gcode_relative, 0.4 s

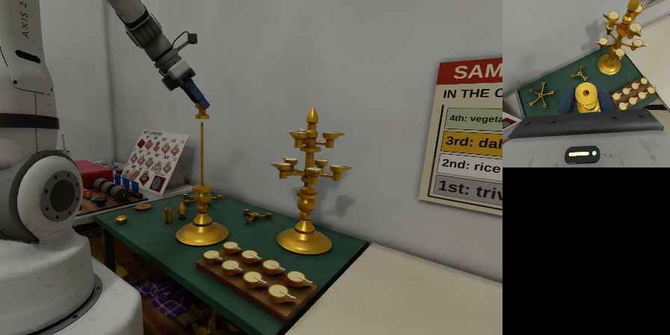R 503 138 390, 57 -30 -77, -47 -88 0, 39. Camera -26 -439 369, 78 59 -20, 61 -79 3

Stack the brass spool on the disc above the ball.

G91 G1 X-0.2 Y-0.3 Z-8.8 A0.0 B0.0 C0.0 S26.8
